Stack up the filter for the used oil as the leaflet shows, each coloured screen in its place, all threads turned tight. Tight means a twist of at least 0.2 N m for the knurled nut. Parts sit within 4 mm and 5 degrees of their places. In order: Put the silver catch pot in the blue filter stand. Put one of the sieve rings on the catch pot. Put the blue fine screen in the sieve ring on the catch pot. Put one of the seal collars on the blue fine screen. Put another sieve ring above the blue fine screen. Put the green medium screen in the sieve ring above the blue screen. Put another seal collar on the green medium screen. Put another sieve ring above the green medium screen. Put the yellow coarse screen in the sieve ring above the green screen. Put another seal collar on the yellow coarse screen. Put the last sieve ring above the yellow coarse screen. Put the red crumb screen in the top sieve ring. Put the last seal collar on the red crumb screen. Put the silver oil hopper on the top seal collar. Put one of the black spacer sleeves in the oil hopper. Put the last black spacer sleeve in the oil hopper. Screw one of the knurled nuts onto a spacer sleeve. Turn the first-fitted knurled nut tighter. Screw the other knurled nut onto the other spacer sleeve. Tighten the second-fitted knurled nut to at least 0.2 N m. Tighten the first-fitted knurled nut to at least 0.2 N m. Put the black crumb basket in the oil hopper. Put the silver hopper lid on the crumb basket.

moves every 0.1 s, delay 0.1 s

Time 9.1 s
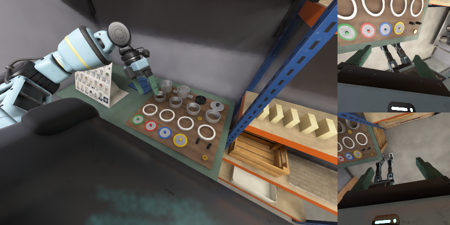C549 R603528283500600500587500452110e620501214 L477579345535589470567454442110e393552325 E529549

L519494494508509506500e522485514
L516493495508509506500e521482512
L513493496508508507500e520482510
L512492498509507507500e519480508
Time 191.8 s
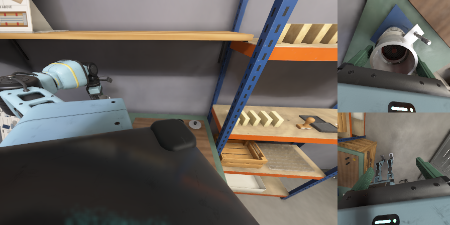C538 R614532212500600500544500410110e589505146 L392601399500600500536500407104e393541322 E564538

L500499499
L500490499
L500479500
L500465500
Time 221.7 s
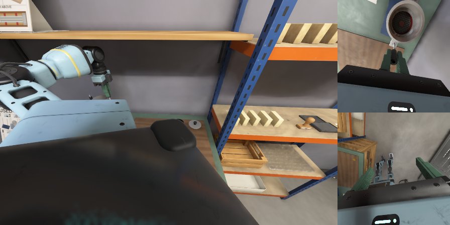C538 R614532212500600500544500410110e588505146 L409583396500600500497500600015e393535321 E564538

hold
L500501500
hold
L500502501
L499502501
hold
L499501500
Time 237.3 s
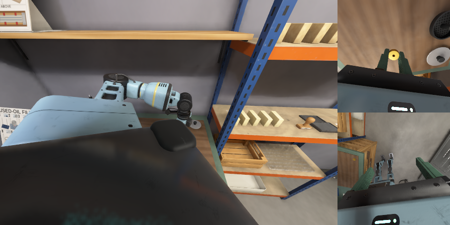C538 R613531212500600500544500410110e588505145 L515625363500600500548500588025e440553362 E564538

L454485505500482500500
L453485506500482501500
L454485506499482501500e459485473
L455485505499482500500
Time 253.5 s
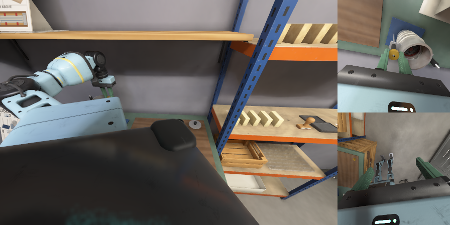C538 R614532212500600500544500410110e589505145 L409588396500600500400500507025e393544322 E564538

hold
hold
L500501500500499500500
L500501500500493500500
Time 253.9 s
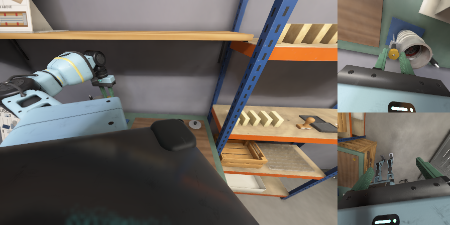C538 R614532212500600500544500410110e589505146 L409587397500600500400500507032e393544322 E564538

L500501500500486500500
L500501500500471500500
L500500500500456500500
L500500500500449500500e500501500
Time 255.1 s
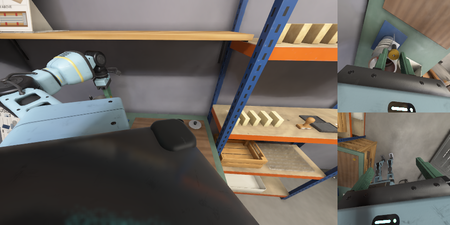C538 R614532212500600500544500410110e589505145 L409588397500600500530500405032e393542322 E564538

L500500500500447499500
L500500500500448500500
L500500500500447500500
L500500500500447500500e500500500
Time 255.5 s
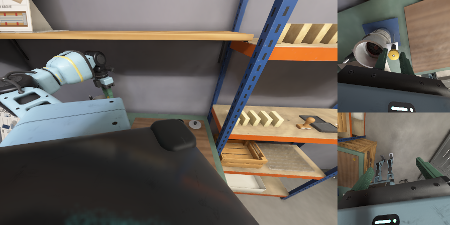C538 R614532212500600500544500410110e589505146 L409588397500600500590500456032e393541322 E564538

L500500499500447500500
L500500500500448500500
L500500500500447500500
L500500500500447499500
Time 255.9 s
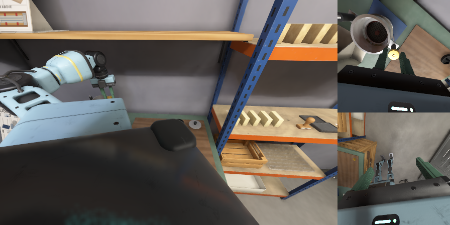C538 R614532212500600500544500410110e589505146 L409588397499600500594501535032e393540322 E564538

L500500500500448499500e500500500
L500500500500447500500
L500501500500447500500
L500500500500447500500
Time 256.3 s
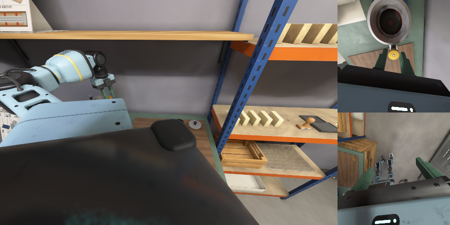C538 R614532212500600500544500410110e589505146 L409588397500600500539500592032e393539322 E564538

L500500500500448500500e500498499
L500500500500447500500
L500500500500447500500
L500500499500447500500
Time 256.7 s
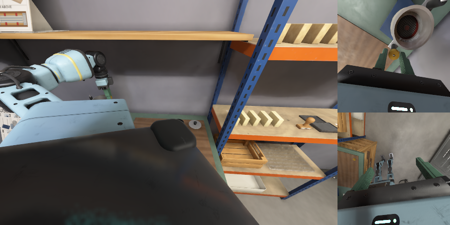C538 R614532212500600500544500410110e589505146 L409588397500600500461500592032e393537321 E564538

L500500499500448500500e500497499
L500500500500466500500
L500500501500487500500
hold
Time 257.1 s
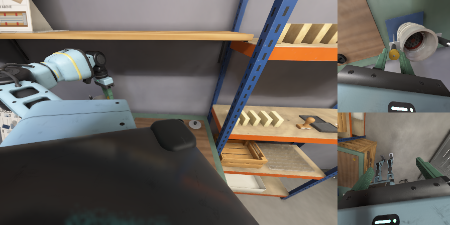C538 R614532212500600500544500410110e589505146 L409588397500600500415500553032e393536321 E564538

L500500500500500500468
hold
hold
hold
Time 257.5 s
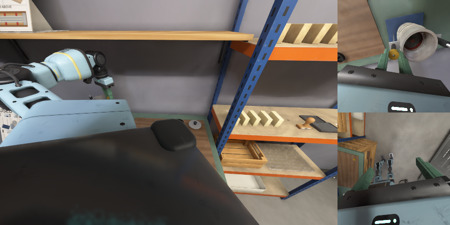C538 R614531212500600500544500410110e589505145 L409588397500600500415500552025e393535321 E564538

L500500499500502500500
L500500499500519500500
L500500499500540500500
L500500499500551500500
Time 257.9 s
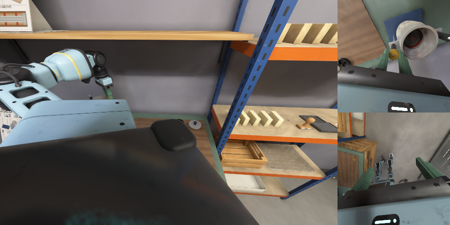C538 R614531212500600500544500410110e589505145 L409588396500600500427500569025e393536321 E564538

L500500499500554500500
L500500500500555500500e499507500
L500500500500555500500
L500500500500554500500
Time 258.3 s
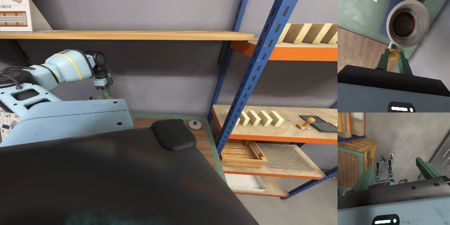C538 R614531212500600500544500410110e589505145 L409588397500600500500500600025e393538321 E564538

L500500500500555500500
L500500500500554500500
L500499500500554500500e499506500
L500499500500554500500
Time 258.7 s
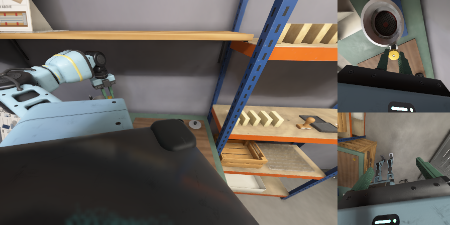C538 R614532212500600500544500410110e589505145 L409588397500600500574500567025e393539321 E564538

L500499500500554500500
L500499500500554500500
L500499500500554500500
L500499500500555500500e500505501
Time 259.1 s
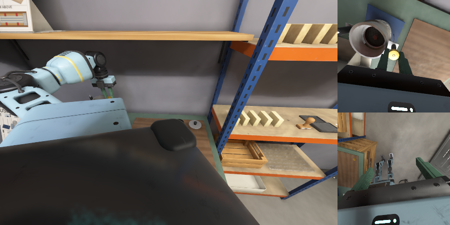C538 R614532212500600500544500410110e589505146 L409588397500600500600500491025e393541322 E564538

L500499500500554500500
L501499500500554500500
L501499500500554500500
L501499500500554500500
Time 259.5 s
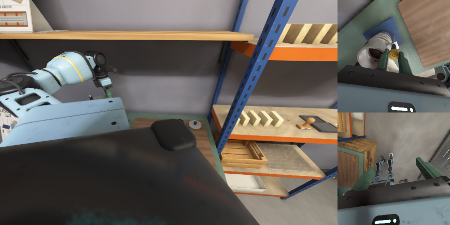C538 R614532212500600500544500410110e589505145 L409588396500600500569500427025e393542322 E564538

L501499500500554500500e500504501
L501499500500554500500
L501499500500554500500
L501499500500554500500
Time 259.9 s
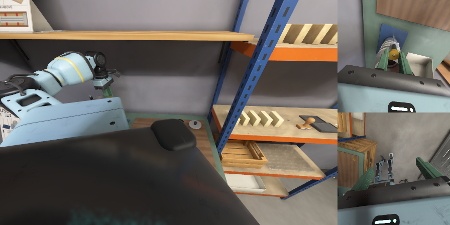C538 R614532212500600500544500410110e589505146 L409588397500600500483500402025e393543322 E564538

L501499500500554500500
L501499500500554500500e500504500
L501499500500554500500
L501499500500554500500
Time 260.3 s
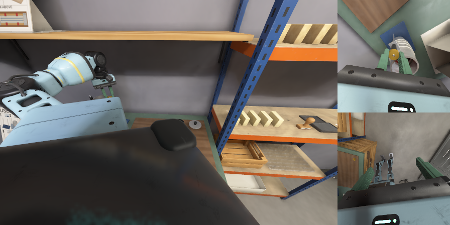C538 R614532212500600500544500410110e589505146 L409588397500600500416500446025e393544322 E564538

L501499500500553500500
L500498500500536500500
L500498500500514500500
hold
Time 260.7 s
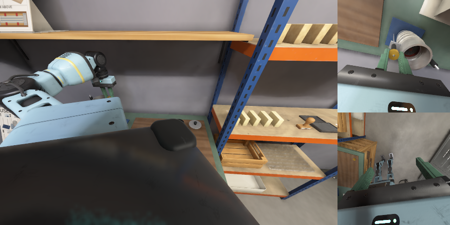C538 R614532212500600500544500410110e589505145 L409588397500600500400500506025e393544322 E564538

hold
L501498500500500500517
hold
hold
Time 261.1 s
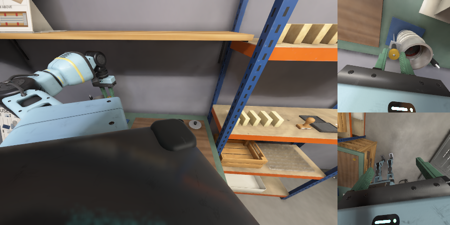C538 R614532212500600500544500410110e589505146 L409588397500600500400500507039e393544322 E564538

hold
L499501500500493500500
L499501500500476500500e500503499
L500500499500461500500
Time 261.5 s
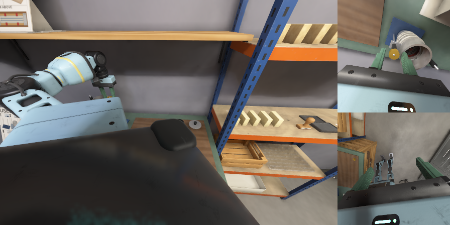C538 R614532212500600500544500410110e589505146 L409588397500600500400500497042e393543322 E564538

L500500500500457500500
L500500500500456500500
L500500500500456500500
L501496499500463500500e500500500
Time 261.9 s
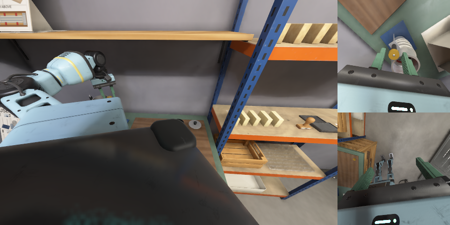C538 R614531212500600500544500410110e589505146 L409588396500600500423500437042e393543322 E564538

L503487499500480500500
L510483497500492500500
L522489491500492500500
L533498487500487500500
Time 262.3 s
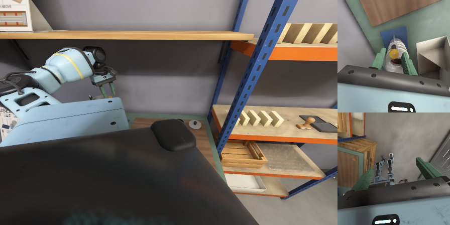C538 R614531212500600500544500410110e589505145 L412583395500600500445500417042e393542322 E564538

L538505485500484500500
L540509484499483500500
L540511484499482500500e502504505
L540511484500482499500
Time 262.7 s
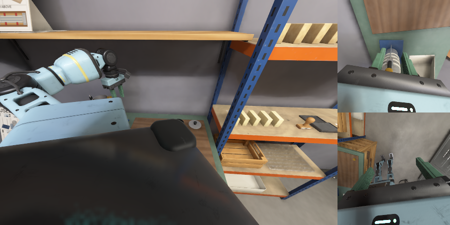C538 R614531212500600500544500410110e589505146 L429585389499600500467500406042e393541322 E564538

L541510484500482499500
L541511483499482500500
L540511483499482500500
L539511483500482499500e508503513
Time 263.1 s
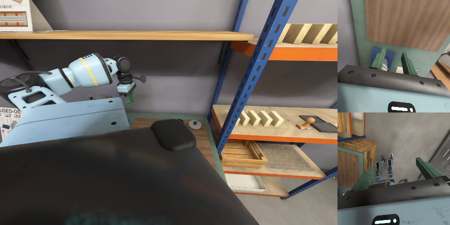C538 R614532212500600500544500410110e589505146 L447590382499600500494500400042e395542326 E564538

L538511482500482499500e509504514
L538510480500482499500e511502516
L538510479500482500500e512501517
L537511479500482500500
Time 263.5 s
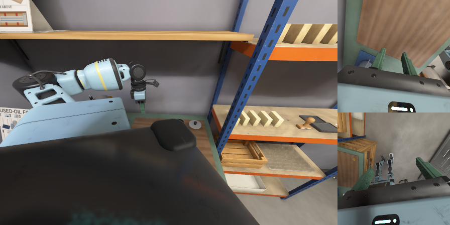C538 R614532212500600500544500410110e589505146 L465595374500600500521500402042e399543332 E564538

L537512478499482500500
L536511477499482499500
L535511476500482499500
L535511475500482500500
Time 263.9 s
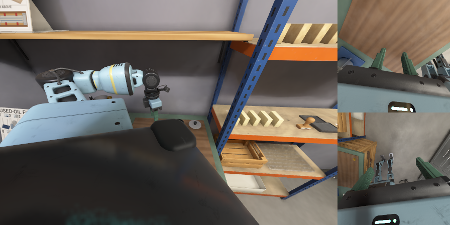C538 R614531212500600500544500410110e589505146 L481600364500600500547500412042e406543341 E564538

L535510474499482500500
L533511473499482500500
L532511473500482500500
L532511472500482499500
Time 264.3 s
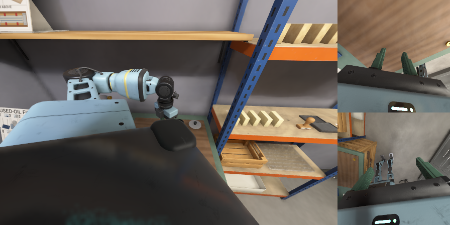C538 R614532212500600500544500410110e589505146 L495604354499600500566500425042e418545351 E564538

L532511471500482499500
L532511471500482500500
L532511471499482500500
L532511472499482500500
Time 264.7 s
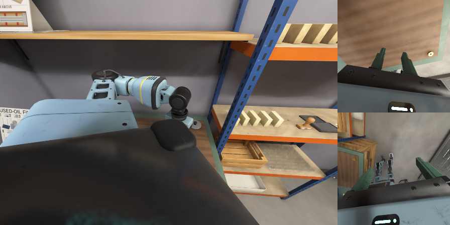C538 R614532212500600500544500410110e589505146 L511610340499600500586501449042e435549360 E564538

L532511472500481500500e548511512
L531511471500482500500
L532511472500482500500
L531511471500482500500
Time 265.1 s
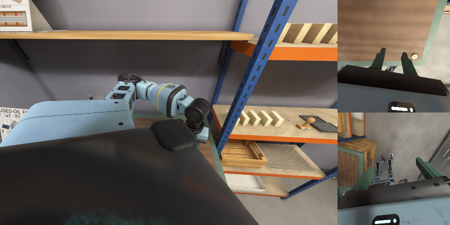C538 R614531212500600500544500410110e589505146 L525615327499600500597501474042e456555366 E564538

L531511471500482500500
L531511472500482499500
L532511472500482499500
L530514473500484500500
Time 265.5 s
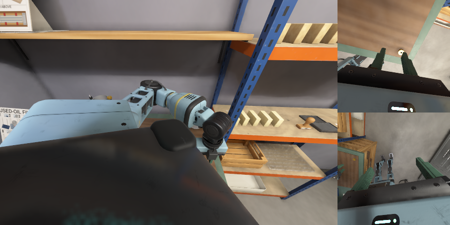C538 R614531212500600500544500410110e589505145 L540620315500600500600500502042e478562365 E564538

L525522478500487500500e534514488
L517526484499491500500e521513490
L508522492
L502514499500499499500
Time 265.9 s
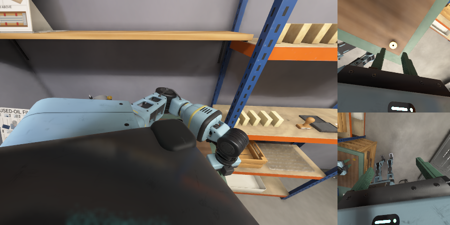C538 R614532212500600500544500410110e588505146 L549629306499600500598501519042e494568360 E564538

L499507500
hold
hold
hold
Le502492501
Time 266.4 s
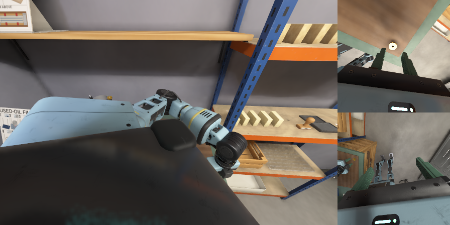C538 R614532212500600500544500410110e589505146 L549632306500600500598500520042e494570359 E564538

Le505484502
Le506480502
Le507480502
Le507479501
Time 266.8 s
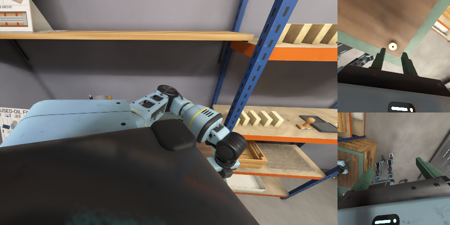C538 R614532212500600500544500410110e589505146 L550632306500600500598500520042e496565360 E564538

L499500500e506481500
Le504487500
hold
hold
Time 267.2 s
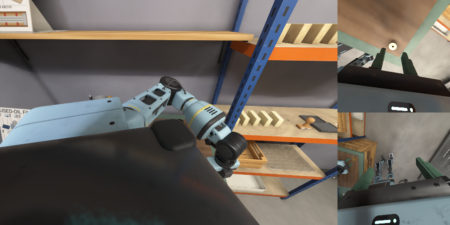C537 R614531212500600500544500410110e589505146 L549632306500600500598500520042e498557360 E564538

hold
hold
L500510499
L500519499
